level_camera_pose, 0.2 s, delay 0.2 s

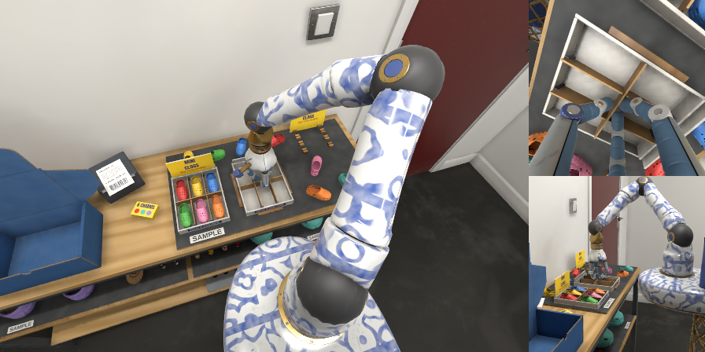R -10 689 451, 1 100 -6, -30 6 95, 12, tips 0 -15 147, 10 8 146, -12 8 145. Base. Head -17 56. Camera 732, 0 83 56, 100 0 0
R498672363501600494470506595012t500500500i500500500m500500500 B500500500 E500500

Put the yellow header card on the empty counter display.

R498667363501600494470506595018t500496500i505502501m496502502
